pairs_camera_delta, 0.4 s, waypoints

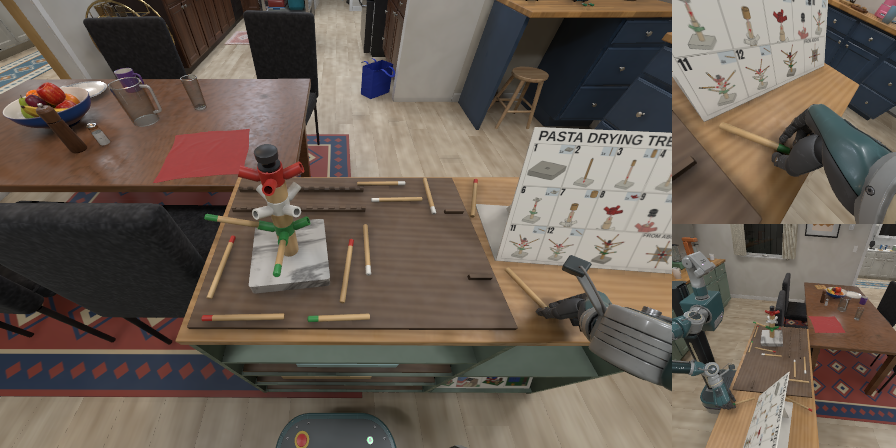R 442 175 530, -12 36 93, 93 -28 23, 10, tips 16 29 125, 15 63 126, 7 44 71, -10 41 63, -22 40 57. Base. Head 0 50. Camera 535, 0 -64 -77

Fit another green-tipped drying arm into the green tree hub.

position x=+0 y=-16 z=-20 rotation rx=+0.1 ry=+0.1 rz=+0.0 grip=-1 thumb thumb_x=+0 thumb_y=+1 thumb_z=+0 index index_x=+0 index_y=+0 index_z=+0 middle middle_x=+0 middle_y=+0 middle_z=+2 ring ring_x=+0 ring_y=+0 ring_z=+3 little little_x=+0 little_y=+0 little_z=+0 | base forward=+0 left=+0 turn_left=+0.0 | head pan=-0.2 tilt=+0.0
